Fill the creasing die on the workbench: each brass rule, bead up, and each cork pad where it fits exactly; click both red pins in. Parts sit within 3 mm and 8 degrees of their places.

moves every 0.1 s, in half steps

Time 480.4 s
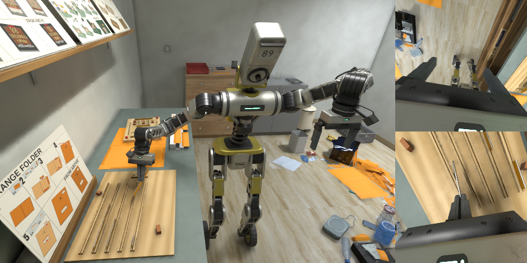C528 R437668442494594466401500515003e463643527 L614595403500600500400500492110e659552458

R470494626502562499500
R471500630502562499500
R474502631502562499500
R474502631500564500500
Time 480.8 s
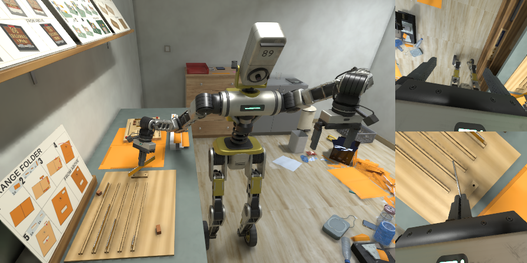C528 R431666472480594473421501562003e478645542 L613595403500600500400500492110e659552458

R477502631501564502500
R480502631503562500500e571504534
R481500630502562499500e564502524
R483502632502562499500e559498521
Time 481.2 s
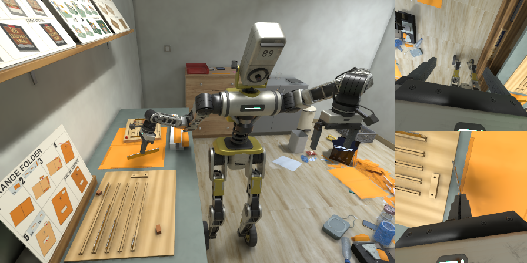C528 R427666500469594485457501590003e494646549 L614595403500600500400500492110e659552458

R487502634502562499500e552496518
R491500633500562500500
R493500632501562502500
R494500630503560500500
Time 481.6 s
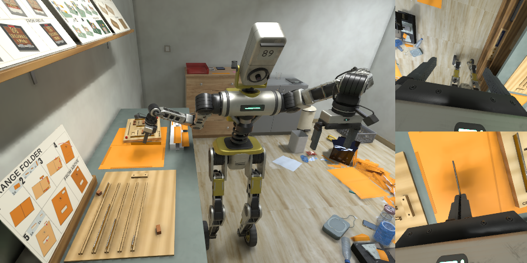C528 R424666528466594500502501600003e504644553 L614595403500600500400500492110e659552458

R497500631502560499500e519492508
R500500631500562500500e512494506
R504500630500562500500e506492508
R507500631503560500500e499488511
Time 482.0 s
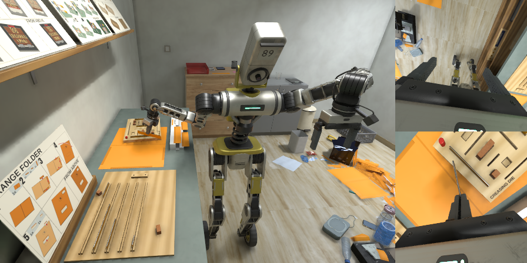C528 R424666557470594515546501589003e507642555 L613595403500600500400500492110e659552458

R507500631503560500500e493484513
R507500631502562499500e484482512
R509498630500562500500e477478513
R510500628503560500500e471476515
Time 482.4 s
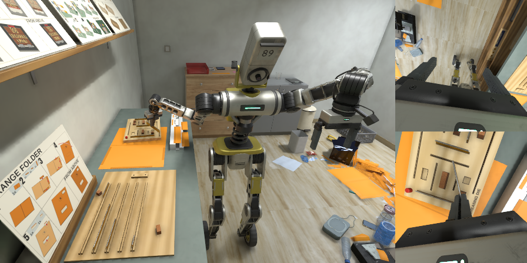C528 R426666585480594526580500560003e504639558 L613595403500600500400500492110e659551458

R512506624503558500500e467474516
R510512615503556500500e461472512
R507522585501544502500
R505530549503530500500
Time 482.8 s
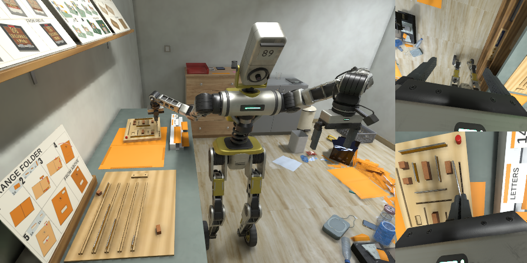C528 R429669608492594532597500524003e497633560 L613595403500600500400500492110e659551458

R501524522502516499500
R496514505
hold
hold
